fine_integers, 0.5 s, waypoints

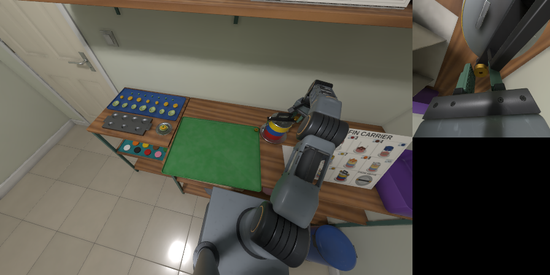R 659 -181 164, 1 0 -100, 68 74 1, 30. Base. Head 14 55. Camera 10 184 744, 55 14 -82, 25 -97 0
65868,-18076,16373,11370,29194,46,2960,0,0,0,2527,9679

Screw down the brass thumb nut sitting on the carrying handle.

65830,-18098,16222,15818,27037,11,1596,-2,1,-1,2521,9678
